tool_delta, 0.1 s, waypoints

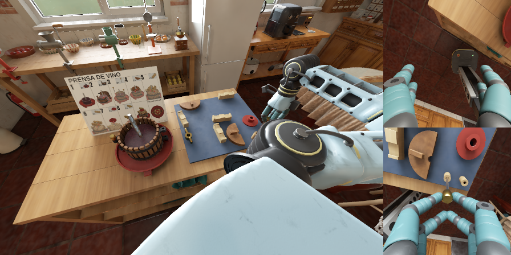R 341 413 361, 5 99 -9, 86 0 50, 13, tips 19 -14 130, 19 15 131, -19 5 127, -19 -5 127. L -413 241 -90, 0 100 0, 72 0 69, 112, tips 19 66 131, 19 -66 131, -19 -66 131, -19 66 131. Base. Head -44 52. Camera 586, 0 79 62, 100 0 0

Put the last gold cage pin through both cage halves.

R500500497500500500487t500522490i500468480m500478486r500521486 L500500500 B500500500 E502500
